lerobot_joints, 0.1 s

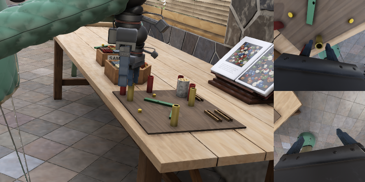R joints 102 77 -80 109 -80 110 -147, 639 -540 1076, 0 0 -100, 0 -100 0, 110. L joints 108 39 -109 118 98 -77 50, 664 93 877, 0 0 -100, -42 -91 0, 44. Torso joints 525. Camera 662 -1408 1310, 2 95 -30, 100 1 9
{"right_j1.pos": 102.0, "right_j2.pos": 77.4, "right_j3.pos": -79.5, "right_j4.pos": 108.7, "right_j5.pos": -80.3, "right_j6.pos": 109.9, "right_j7.pos": -146.9, "right_grip.pos": 100, "left_j1.pos": 107.6, "left_j2.pos": 39.3, "left_j3.pos": -109.0, "left_j4.pos": 117.6, "left_j5.pos": 98.2, "left_j6.pos": -76.7, "left_j7.pos": 50.1, "left_grip.pos": 40, "t1.pos": 525.2}

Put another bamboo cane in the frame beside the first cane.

{"right_j1.pos": 102.0, "right_j2.pos": 77.5, "right_j3.pos": -79.5, "right_j4.pos": 108.7, "right_j5.pos": -80.3, "right_j6.pos": 109.9, "right_j7.pos": -146.9, "right_grip.pos": 100, "left_j1.pos": 107.2, "left_j2.pos": 39.3, "left_j3.pos": -109.1, "left_j4.pos": 117.8, "left_j5.pos": 97.6, "left_j6.pos": -76.5, "left_j7.pos": 50.4, "left_grip.pos": 40, "t1.pos": 525.3}
